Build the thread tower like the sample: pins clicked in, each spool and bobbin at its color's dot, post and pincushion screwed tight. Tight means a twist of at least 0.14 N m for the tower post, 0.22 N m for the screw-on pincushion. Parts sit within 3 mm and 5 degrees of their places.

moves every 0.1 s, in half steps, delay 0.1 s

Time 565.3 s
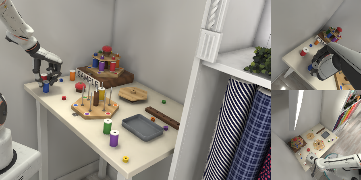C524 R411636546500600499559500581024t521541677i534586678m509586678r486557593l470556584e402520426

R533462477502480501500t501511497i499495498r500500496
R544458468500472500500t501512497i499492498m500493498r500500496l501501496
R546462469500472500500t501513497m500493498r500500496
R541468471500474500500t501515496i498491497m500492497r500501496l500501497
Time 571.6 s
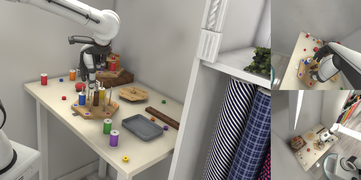C524 R469612501501600502462499592052t522530677i534603678m509603678r486558593l470556585e400520417

R560538419495500503500
R559538420
R554534425
R546530435
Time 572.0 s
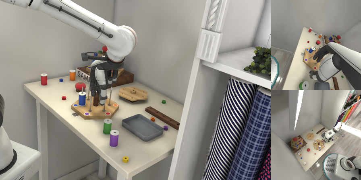C524 R482620483500600501462499592052t522530677i534603678m509603678r486557594l470556585e407520420

R539528445
R531526457
R520524471
R512520483
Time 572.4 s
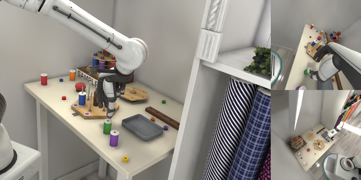C524 R490626472500600501462499592052t522530677i534603678m509603678r486557594l470556585e415521421

R504512493
hold
hold
hold
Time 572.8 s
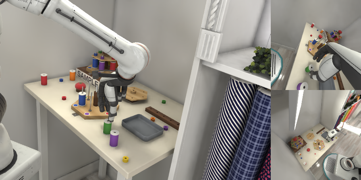C524 R491628471500600500462500592052t522530677i534603678m509603678r486557594l470556585e416521421

hold
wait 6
R500518500t500505500i500494500m500495500
R503536499
R503540499t500505500i500494500m500495500
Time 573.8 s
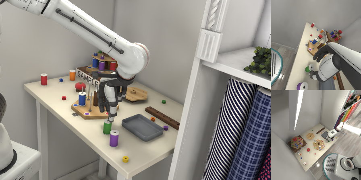C524 R491630471500600500462500592046t522533677i534600678m509600678r486557594l470556585e418521422

R502532501t500504500i500494500m500495500
R498522499t500504500i500494500m500495500
R498514499t500504500i500494500m500495500
R498506499t500504500i500494500m500495500
